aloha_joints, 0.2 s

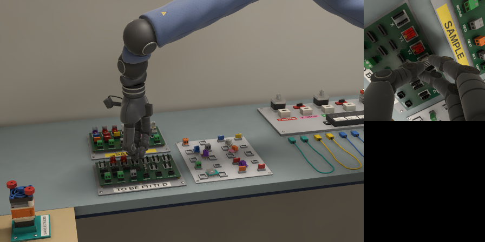R joints 114 6 -126 76 -65 27 -123, 907 11 44, 5 -7 -100, 20 -98 8, 0, tips 0 -10 176, 15 16 179, -15 -2 173. Torso joints 526. Base. Camera 6 1234 774, 48 -78 -39, -85 -52 -1
[1.997, 0.097, -2.206, 1.330, -1.143, 0.468, -2.145, 0.00, 0.000, -0.010, 0.176, 0.015, 0.016, 0.179, -0.015, -0.002, 0.173, 0.526, 0.000, 0.000, 0.000]

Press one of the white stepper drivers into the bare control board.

[1.989, 0.098, -2.207, 1.325, -1.138, 0.470, -2.148, 0.00, 0.000, 0.019, 0.158, 0.015, -0.016, 0.164, -0.015, -0.014, 0.165, 0.526, 0.000, 0.000, 0.000]
